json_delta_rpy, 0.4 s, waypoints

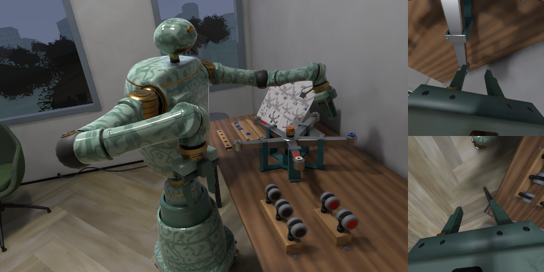R 370 -442 300, 0 0 -100, 42 91 0, 63. L 648 300 237, 38 -10 -92, 25 97 0, 42. Base. Camera 684 -954 737, -44 80 -41, 90 42 -13

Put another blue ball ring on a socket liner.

{"right": {"position": {"x": -0.1, "y": -0.1, "z": 0.1}, "rotation": {"roll": -0.1, "pitch": 0.0, "yaw": 0.0}}, "left": {"position": {"x": -129.9, "y": 78.1, "z": -20.9}, "rotation": {"roll": 2.5, "pitch": 11.8, "yaw": 14.5}}}
